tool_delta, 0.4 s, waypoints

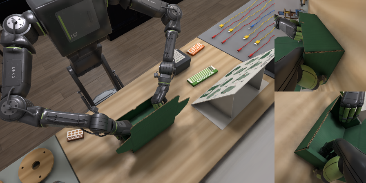R -145 780 301, -9 97 -22, 81 20 54, 32, tips 15 29 123, 21 75 125, 4 77 125, -13 75 122, -28 74 109. L 57 777 422, 36 74 -57, 83 2 56, 4, tips 14 -31 124, 20 -50 125, 4 -51 124, -13 -50 122, -28 -51 109. Base. Camera 807, -8 81 58, 99 10 0

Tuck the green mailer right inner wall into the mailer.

R501494503500501500498t500501500i500497500m500499500r500499500l500500500 L500501500500500500496t504468487i500516492m500505498r501508496l501502499
